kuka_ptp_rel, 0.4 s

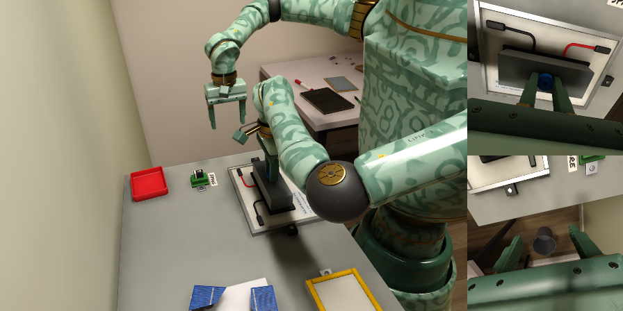R joints 104 57 -105 111 -119 94 -69, 463 -276 111, 0 0 -100, 100 8 0, 77. L joints 77 2 -84 97 108 -121 -44, 389 -62 68, 1 0 -100, 5 -100 0, 24. Torso joints 289. Base. Camera 562 557 576, -11 -81 -57, -98 17 -6

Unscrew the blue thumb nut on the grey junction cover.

R: PTP_REL {A1 0.04, A2 -0.01, A3 0.01, A4 0.05, A5 -0.01, A6 0.04, A7 0.03}
L: PTP_REL {A1 4.85, A2 0.11, A3 -4.98, A4 -0.13, A5 0.57, A6 6.88, A7 47.18}
L: GRIP(16.0)
